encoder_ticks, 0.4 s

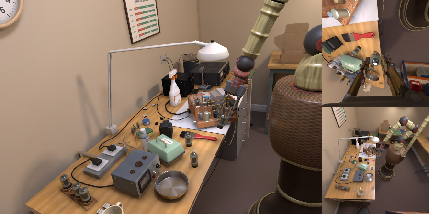R joints 2 -32 89 101 78 19 -159, 404 77 183, 31 31 -90, -95 18 -26, 36. Torso joints 352. Base. Camera 232 1076 764, 42 -79 -44, -91 -40 -14
2072,1678,3065,3193,2939,2267,243,36,352,0,0,2048

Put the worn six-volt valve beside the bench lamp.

1880,1933,2908,3106,2603,2244,466,26,348,0,0,2048
